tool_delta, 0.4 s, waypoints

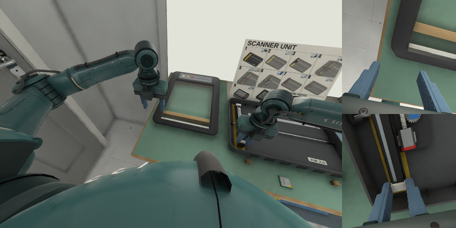R 287 454 242, 0 100 -1, 96 0 -26, 22. L -70 374 351, 0 100 0, 97 0 -24, 60. Base. Head 14 50. Camera 494, 0 77 64, 100 0 0

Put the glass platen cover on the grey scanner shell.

R500500502500500500515 L500500500500500500500 B500500500 E500499
